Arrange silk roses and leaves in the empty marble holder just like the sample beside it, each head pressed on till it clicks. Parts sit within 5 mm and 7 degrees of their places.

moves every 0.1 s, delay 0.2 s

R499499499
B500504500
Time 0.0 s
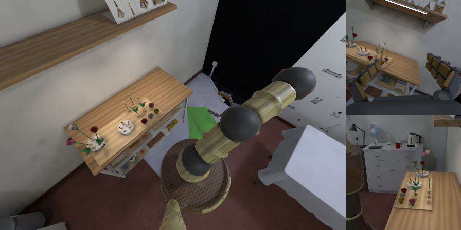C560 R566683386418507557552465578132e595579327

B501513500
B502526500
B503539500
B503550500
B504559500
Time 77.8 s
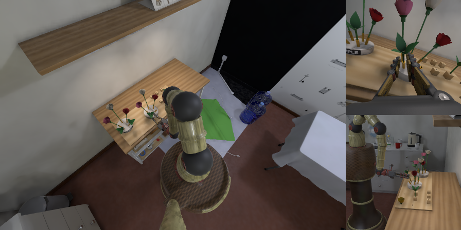C560 R453749392429515568561466571018e500635358

R539491495495502500500
R540490516492503500500
R540491533489504499500
R537492546488505498500
R532493552487506498500
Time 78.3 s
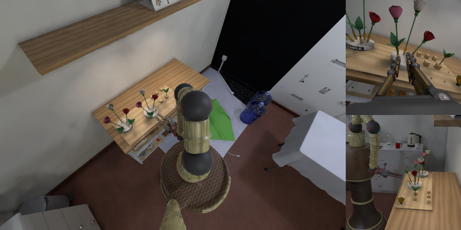C560 R470745391431521569563472572018e520626362

R527494553486506498500
R524495554486506498500
R522495555486506498500
R520497555486506498500
R518498555486506498500
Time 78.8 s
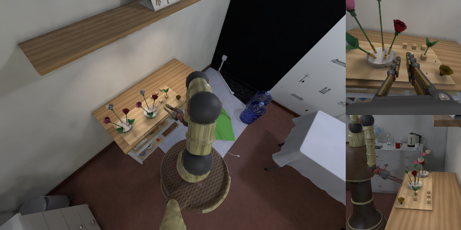C560 R485744417438539568570487571018e528611365

R514501553487506498500
R508503547490505498500
R502506539493503498500
R497507527497502499500
R495506517
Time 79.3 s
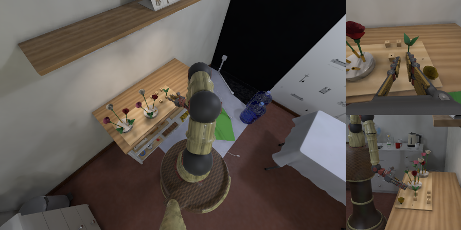C560 R491745443445554564575499566018e528607370

R494504507
R496501503
R497500500500500500500
hold
R500499499
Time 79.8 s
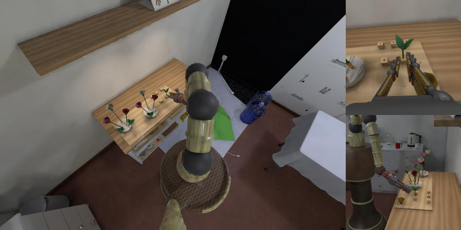C560 R490748450446556563576500565018e526611372

hold
hold
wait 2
R499497498
hold
hold
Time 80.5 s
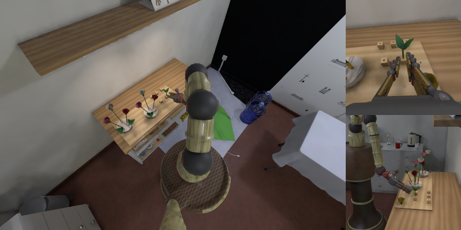C560 R489749450446556563576500565018e526611372

hold
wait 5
R498500501
R495502504
R492505507
R490507509
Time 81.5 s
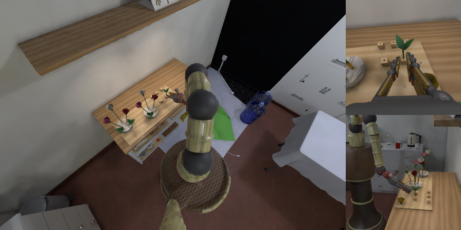C560 R489749451446556563576500565018e525612372

R490508510
R490507510
R492506508
R493505506
R496502503
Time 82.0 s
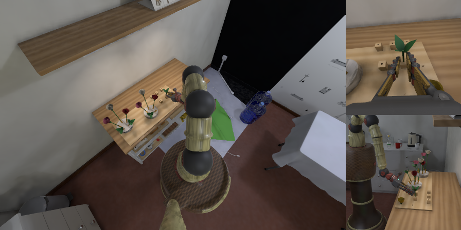C560 R484754456446556563576500565018e522617374

R497500502
hold
hold
hold
R500498498501500500482
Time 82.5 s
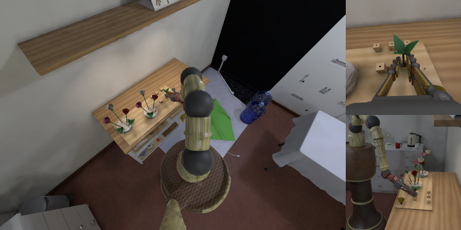C560 R482755458446556563576500565018e521619375

hold
hold
hold
R500498499
hold
hold
